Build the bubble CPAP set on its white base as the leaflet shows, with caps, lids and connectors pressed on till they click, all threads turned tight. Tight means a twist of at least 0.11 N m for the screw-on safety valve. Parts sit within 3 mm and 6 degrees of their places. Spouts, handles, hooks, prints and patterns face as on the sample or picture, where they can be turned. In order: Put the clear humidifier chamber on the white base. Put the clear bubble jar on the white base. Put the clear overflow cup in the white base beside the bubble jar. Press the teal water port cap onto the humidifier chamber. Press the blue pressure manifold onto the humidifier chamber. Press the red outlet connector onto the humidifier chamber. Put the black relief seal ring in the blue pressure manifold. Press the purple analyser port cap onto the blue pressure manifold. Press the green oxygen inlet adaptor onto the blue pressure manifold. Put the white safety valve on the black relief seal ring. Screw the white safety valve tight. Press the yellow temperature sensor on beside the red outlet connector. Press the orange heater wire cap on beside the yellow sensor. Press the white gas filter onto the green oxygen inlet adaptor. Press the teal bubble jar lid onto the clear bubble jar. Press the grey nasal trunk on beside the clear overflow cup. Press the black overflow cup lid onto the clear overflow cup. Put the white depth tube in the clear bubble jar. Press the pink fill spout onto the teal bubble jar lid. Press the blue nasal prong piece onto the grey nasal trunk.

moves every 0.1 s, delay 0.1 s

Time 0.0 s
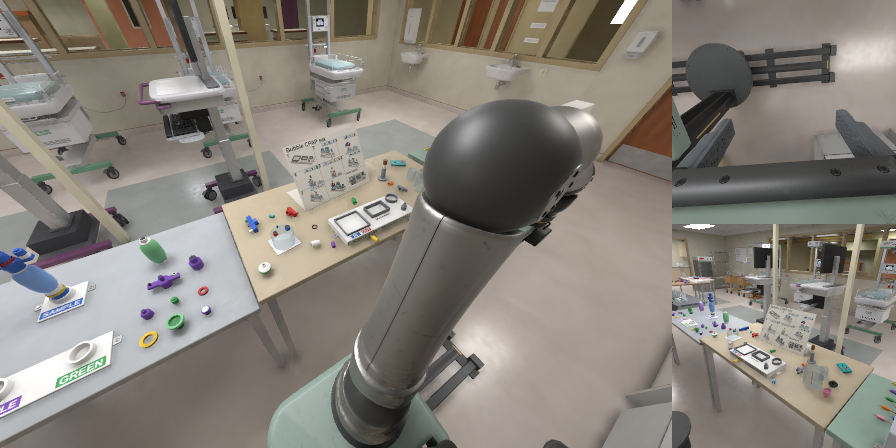C543 R601612340500600500585500552110e531523292

hold
R492500503501501499500
R480500508503502498500
R467500514505503497500
R457500519506505497500
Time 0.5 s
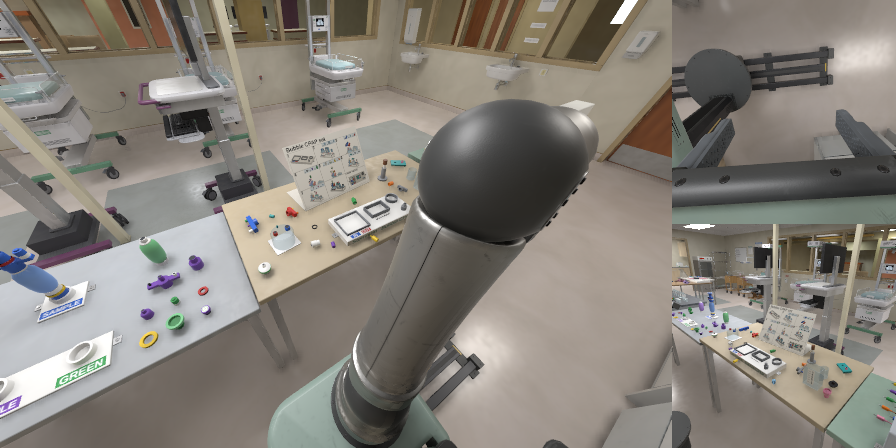C543 R595612342502600503586496550110e528522289

R451499522507505497500
R450499522507505497500
R450500521507505497500
R450500522507505497500
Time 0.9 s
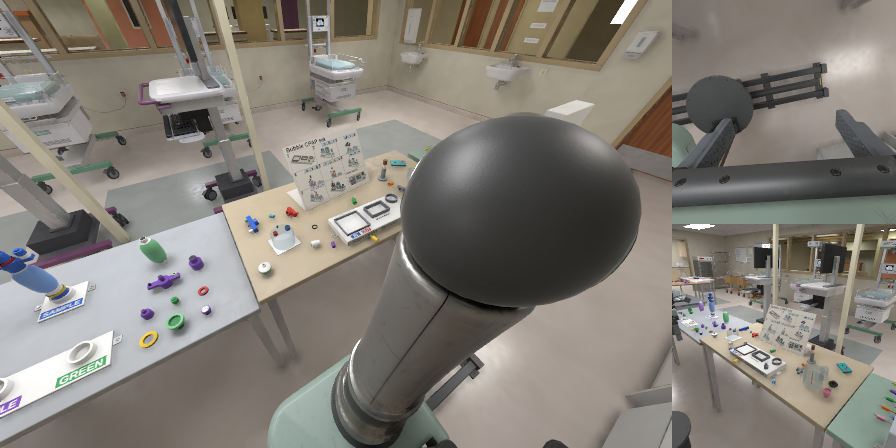C543 R574612352508599513590487543110e522520276

R450500522508506497500
R450502522508506497500
R450504521508505497500
R450505521508505498500
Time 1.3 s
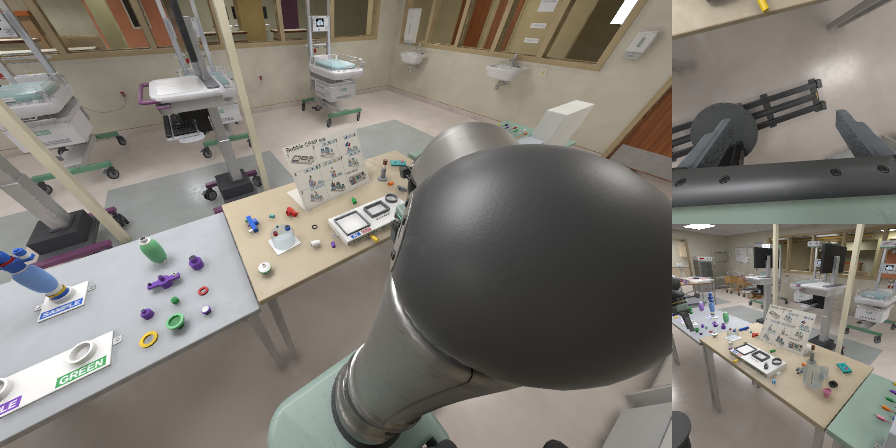C543 R551612361515596524592477533110e519520268

R450507521508505498500
R451510521508505498500
R451511522508505498500
R451512521508505499500
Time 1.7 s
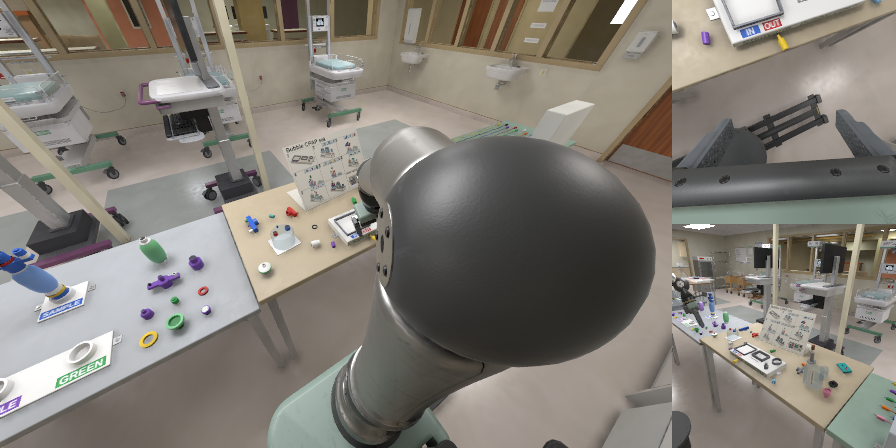C543 R529616371521592534593470522110e517520270

R451514521508505499500
R452515521508504499500
R453516521508504499500
R453517520508505499500
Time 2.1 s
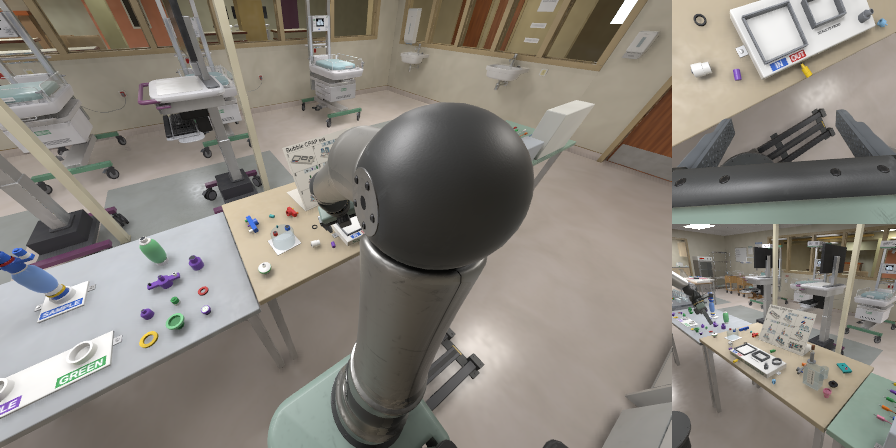C543 R507622380526586543593466513110e515521282

R453517520508505499500
R455517519508504499500
R461516516507503499500
R470513513506503499500
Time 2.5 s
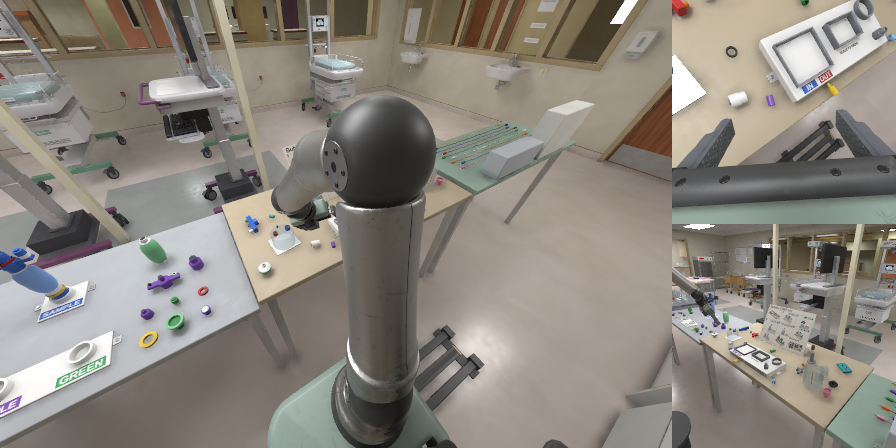C543 R487630389531580551593463502110e509524300

R482508508504502500500
R493503503
hold
hold
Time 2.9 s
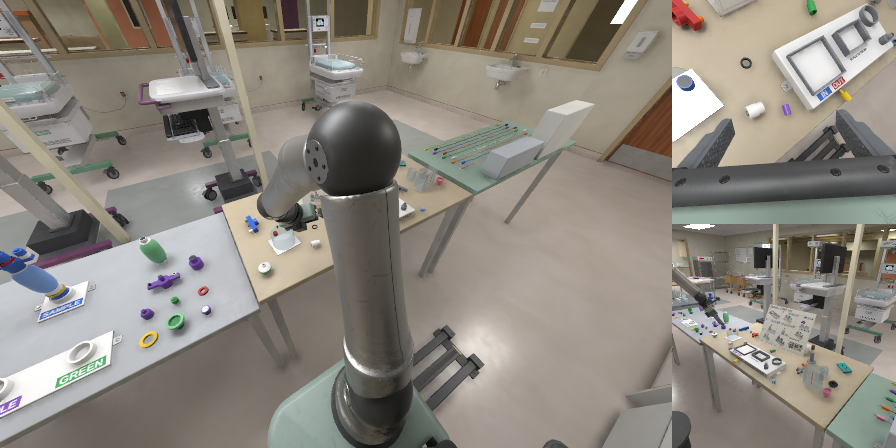C543 R480633392533578554593462498110e504528308

R500501500
R493505503498504504500
R485510507495508509500e501507518
R478516511493512514500
R473519513491515516500
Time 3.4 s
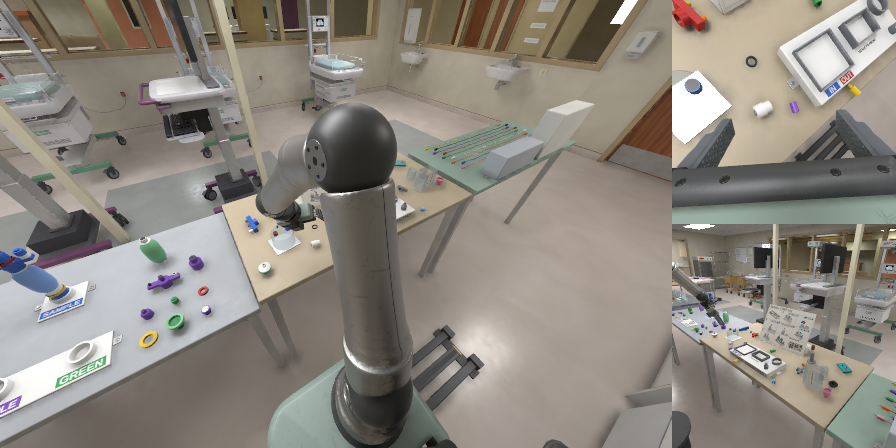C543 R477635393531582549595468494110e504529312

R469520513490517516500
R469520513490518516500
R469520514489518515500
R470520514488518514500
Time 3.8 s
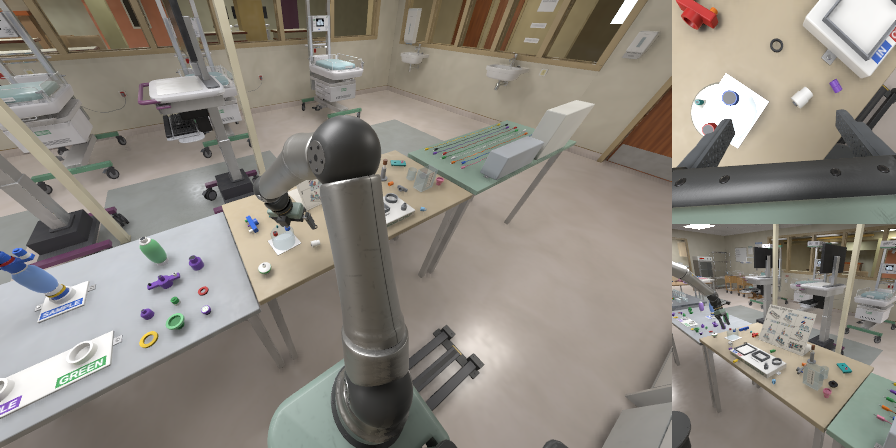C543 R464644399519594529595490472110e502538327

R471519513488518513500
R472517512488517511500
R477514510490514508500
R483510507492511506500
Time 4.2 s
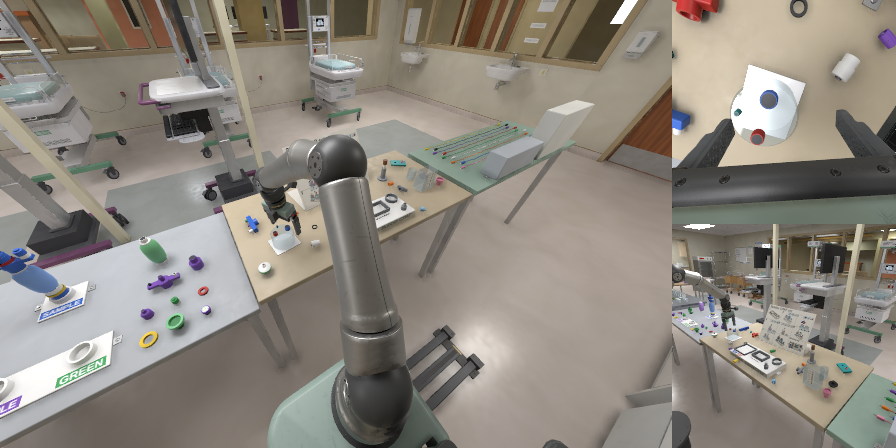C543 R451652405505600507585499447110e500550341

R491505504496506504500
hold
hold
hold
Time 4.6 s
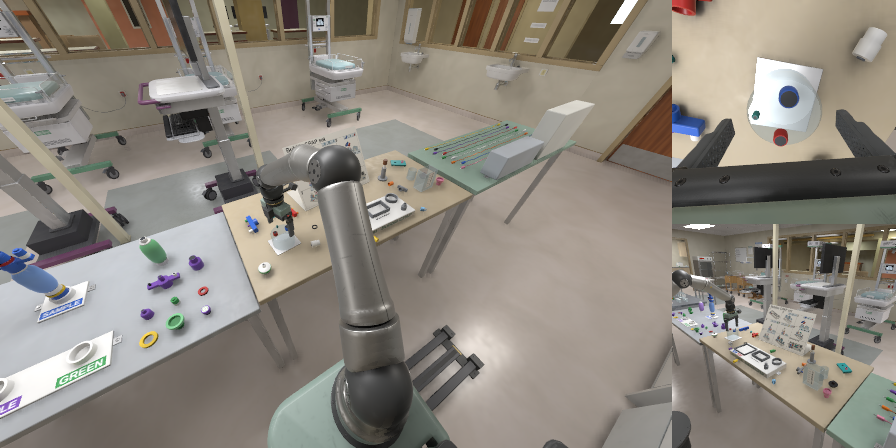C543 R446655407500600500579500439110e499556346

R500508500e501504503
R501516499e500507506
R501519500500500499500e499508506
R500517500
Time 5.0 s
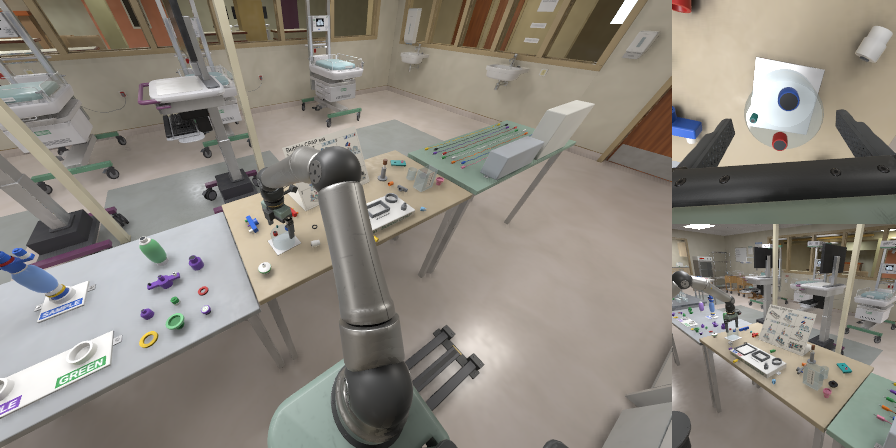C543 R446658407500600500579500439110e500557348

R499514500
R500510500
R500506500
R500504500
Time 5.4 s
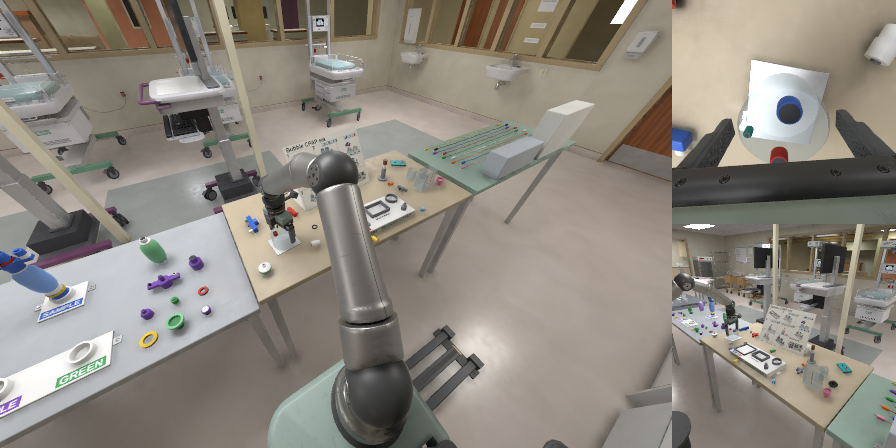C543 R446665407501600500579499439110e498560349

hold
hold
R500500500500500500477
hold
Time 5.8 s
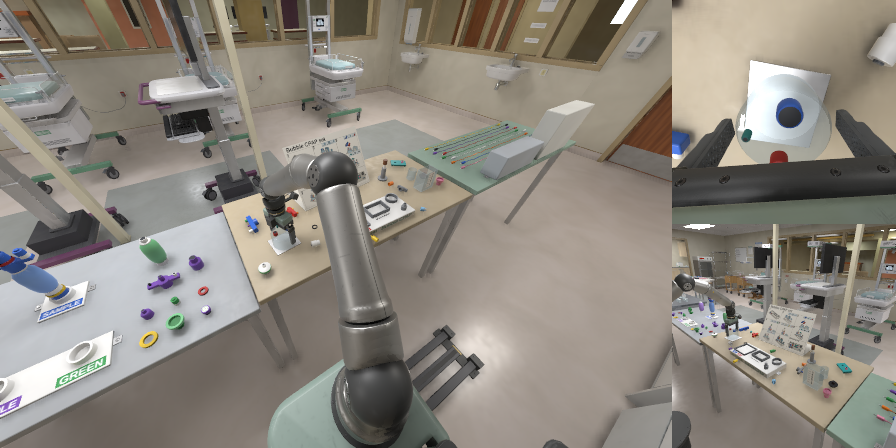C543 R446666407501600500579499439110e498561350

hold
hold
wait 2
R501488500500499500500
R504477501500496500500
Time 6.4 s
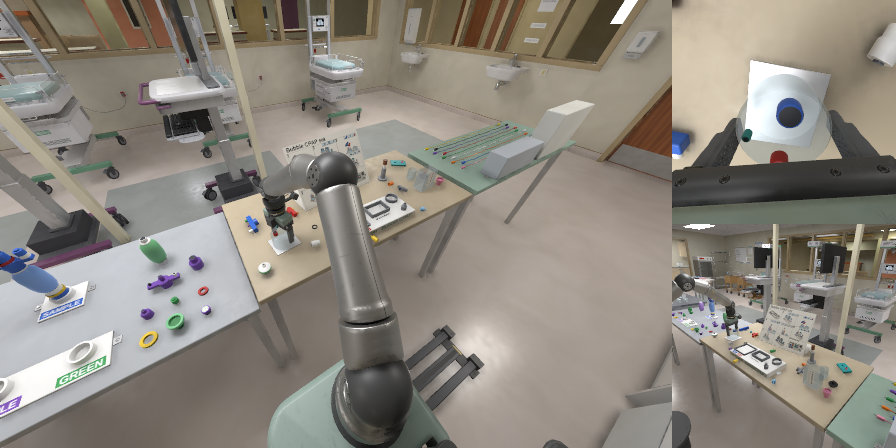C543 R446666407501600500579499439090e498561350

R511478503500486500500
R518484506500478500500
R521487507500474501500
R522488506500473500500
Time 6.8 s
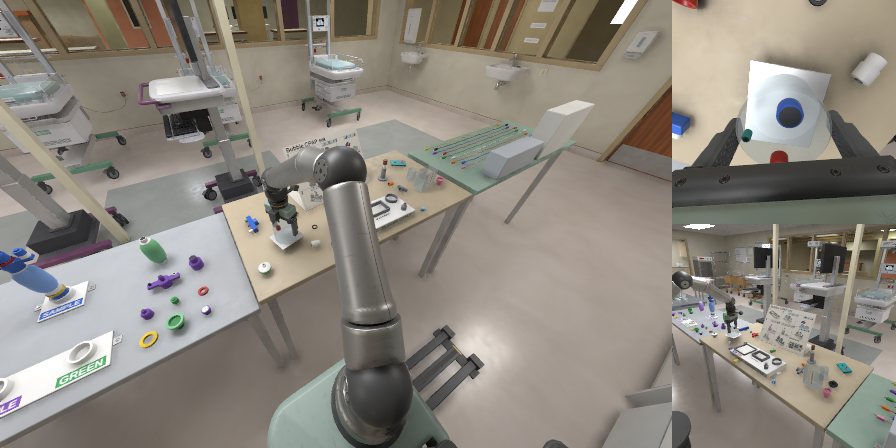C543 R451657408501600500590500456090e503557348

R522490506500474500500e523499502
R521491507500474500500
R522492507500473500500
R521492506500473500500
